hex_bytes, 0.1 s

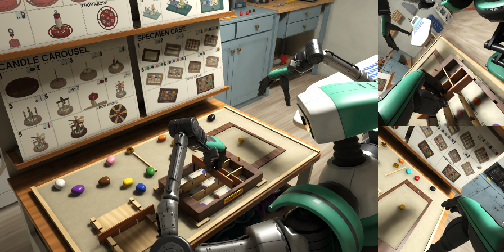R 316 524 1113, -2 100 1, -72 -2 69, 96, tips 15 -12 123, 21 106 124, 4 106 125, -13 107 122, -28 104 102. L 77 632 829, -3 99 12, -79 5 -61, 0, tips 14 -40 125, 24 -55 125, 5 -53 126, -10 -43 56, -22 -42 51. Base. Camera 709, 0 50 87, 100 -1 0

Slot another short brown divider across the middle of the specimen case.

80080080080080080000080080080080080080080080080080080080080080080080A815800800800800FED800800800800800800800800800800800800800800800800800800
